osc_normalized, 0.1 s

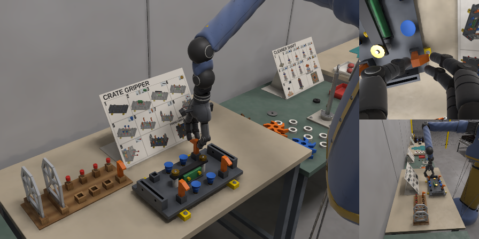R 597 -364 116, 7 -4 -100, 69 -72 7, 33, tips 0 -29 177, 15 32 179, -15 22 177. Base. Camera 273 826 919, 27 -82 -50, -95 -32 1

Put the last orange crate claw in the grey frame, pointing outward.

[0.000, 0.000, 0.000, 0.000, 0.000, 0.000, 0.43, 0.000, 0.000, 0.000, 0.000, -0.018, -0.006, 0.000, 0.000, 0.000, 0.000, 0.000, 0.000]
